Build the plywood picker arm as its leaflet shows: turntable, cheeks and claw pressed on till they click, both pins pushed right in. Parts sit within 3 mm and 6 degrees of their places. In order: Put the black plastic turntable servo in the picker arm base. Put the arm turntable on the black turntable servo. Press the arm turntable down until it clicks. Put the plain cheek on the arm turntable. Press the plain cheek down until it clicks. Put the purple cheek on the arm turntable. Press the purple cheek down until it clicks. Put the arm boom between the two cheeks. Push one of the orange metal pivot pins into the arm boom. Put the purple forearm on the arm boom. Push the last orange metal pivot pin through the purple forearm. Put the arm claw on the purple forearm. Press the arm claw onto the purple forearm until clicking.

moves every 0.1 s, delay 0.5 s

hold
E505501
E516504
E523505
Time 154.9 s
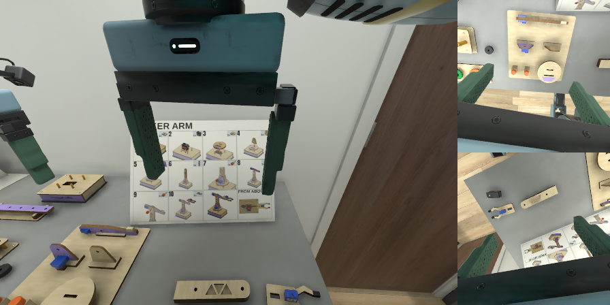C528 R495527284500600501402500521110e566498264 L415540304500600500598500479110e369504245 E511528

E519505
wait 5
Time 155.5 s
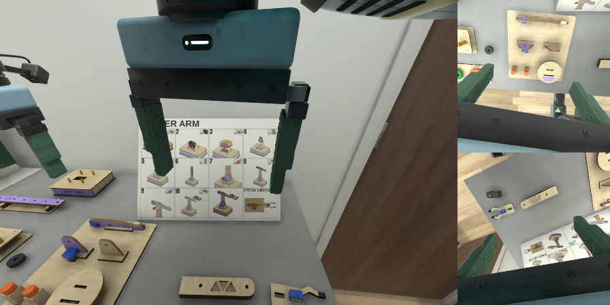C529 R500526284500600501404500528110e568497259 L421539310500600500596500472110e370504255 E516529

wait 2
R500496500e499502503 L500496500e500496499
R500490499e498501506 L500490499e501489497
R500485499501500500500e497496506 L500484499e501482496
R500479499e496491505 L500479500501500500500e501478496
R499474499e494487503 L500474500e502474496
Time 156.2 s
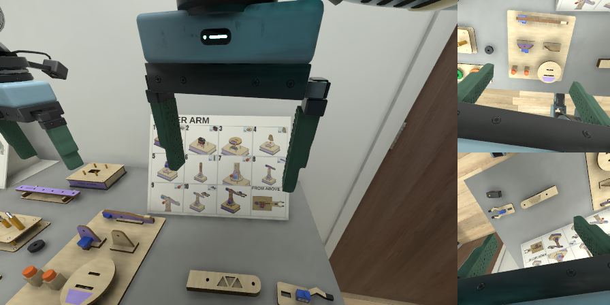C529 R501526284500600501404500529110e569497258 L422539312500600500596500471110e371504256 E516529

R499473500e494484501 L500474499e503473496
R500477500e496484500 L500477499e502475496
R500480500e498484499 L499479500e501477497
R500480499501500500500e498482498 L499479500e501477497
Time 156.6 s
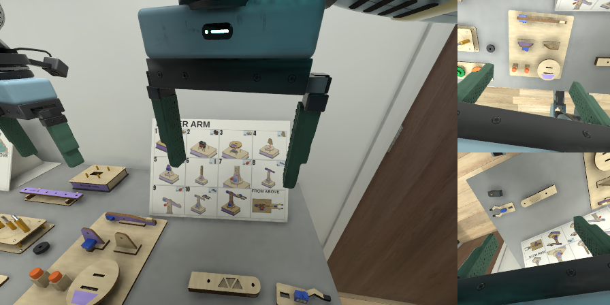C529 R501525285500600502404500529110e568502262 L423538313500600501596500471110e372502257 E516529

R500478499e497482497 L500479499e501476496
R500480500e497483498 L500480499501500500500e501477496
R500480500e497482497 L500480500e500477496
R500480499e498481496 L500480500e501476496
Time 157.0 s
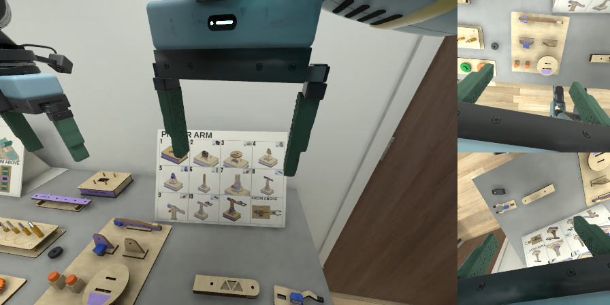C529 R502524289500600502404499529110e567506266 L423537316500600501596500471110e374502258 E516529

R500481499e497481495 L500481500e501475496
R500481500e497481495 L500481499e502475496
R500481500e497481494 L500481500e502475496
R500482500e497482493 L500482500e502475496
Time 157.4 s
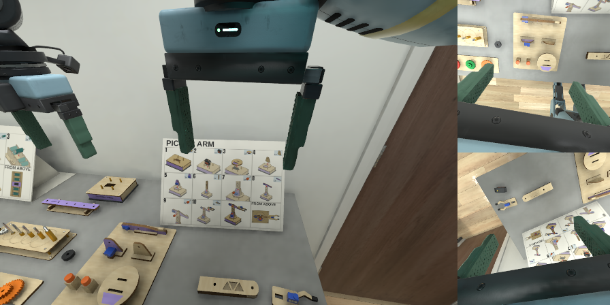C529 R503525292500600502404499529110e567508268 L425538320500600502596500471110e376502261 E516529

R500484501e497483493 L500484501e503475497
R500489502e498485492 L500489502499500500500e503475498
R501497503499500500500e499491494 L501496502e503483500
R501502504498500500500 L501501503499500500500
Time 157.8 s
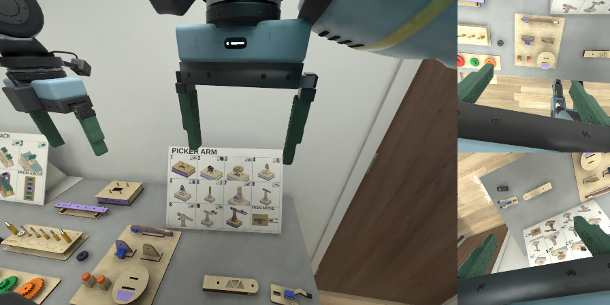C529 R505527298500600502404499529110e568510272 L426540326500600502596500471110e378501265 E516529

L500504502
hold
hold
hold
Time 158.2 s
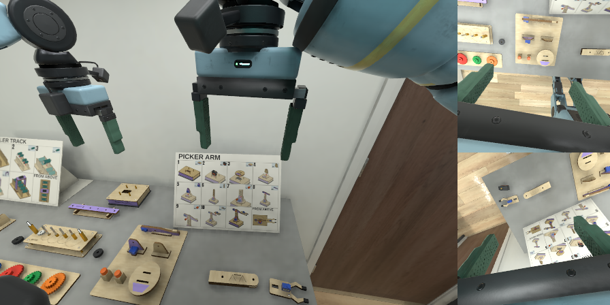C529 R507532307500600501404500529110e569512277 L429545334500600501596500471110e382500272 E516529

R497503498499499503460
R493509497497499506460e507504501
R487516493494500511460e513506501
R482521487490502515460e517510502
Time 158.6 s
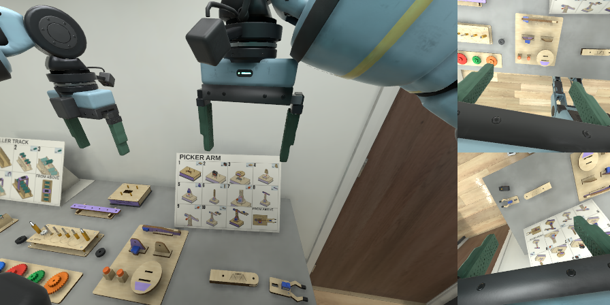C529 R507532307500600500404500529110e569513276 L429545334500600500596500471110e382500272 E516529

R478524482485506519468e519522507
R475524478481510521500e520534510
R475521476477514521500e519542511
R476515474474516519500e518548509
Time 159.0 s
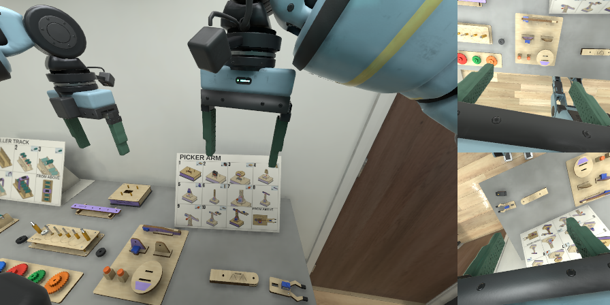C529 R504536305491599496405492529076e572515277 L429545334500600500596500471110e382500272 E516529

R479512475471518517500
R481507478469520516500
R484504482467521514500
R487503486465522512500
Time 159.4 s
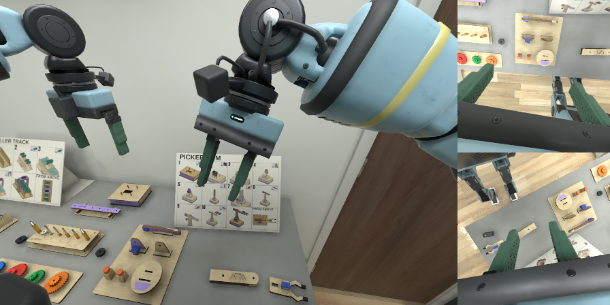C529 R493547296460588474415475546044e580528280 L429545334500600500596500471110e382500272 E516529

R489503491463523510500
R492503496461523508500e523533487
R495506501460523505500e524527485
R498510506459524503500
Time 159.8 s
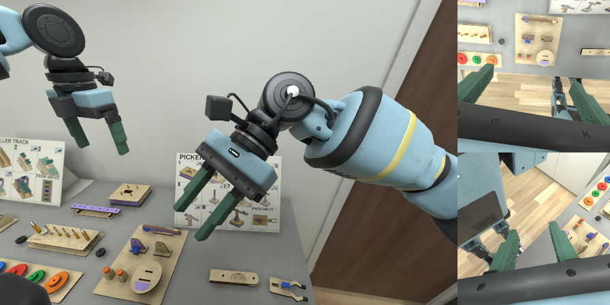C529 R484551286428553456443490581044e588548281 L429545334500600500596500471110e382500272 E516529

R501516510457524502500
R504520513457524501500
R507525516457524499500
R509529519457524497500
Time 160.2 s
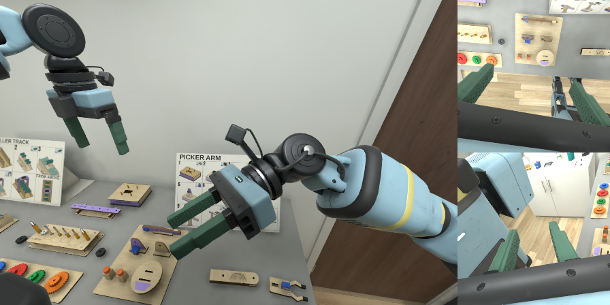C529 R481554285408519465474539588044e598563276 L429545334500600501596500471110e382500272 E516529

R509529526459525496500
R510527533462527495500
R513527538465527495500
R516528539466527494500
